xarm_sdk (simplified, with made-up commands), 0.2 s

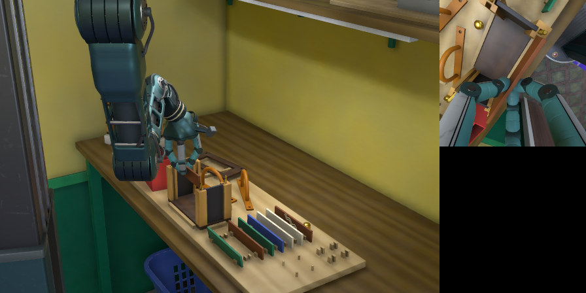R 238 390 162, 3 0 -100, -94 -34 -3, 1, tips 0 -12 152, 6 3 151, -6 3 150. Base. Camera 69 -985 813, 18 90 -39, 98 -19 -1
arm.set_servo_cartesian([237.7, 390.4, 162.0, -178.2, -0.4, -70.2])
arm.set_gripper_position(4)
arm.move_thumb(0.0, -12.5, 152.0)
arm.move_index(5.6, 3.2, 151.3)
arm.move_middle(-6.0, 3.5, 149.6)
base.move(0.0, 0.0, 0.0)

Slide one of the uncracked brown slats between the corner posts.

arm.set_servo_cartesian([237.5, 389.9, 156.9, -178.2, -0.4, -70.2])
arm.set_gripper_position(176)
arm.move_thumb(0.0, 16.3, 132.7)
arm.move_index(-25.9, -14.9, 120.8)
arm.move_middle(22.0, -12.5, 123.6)
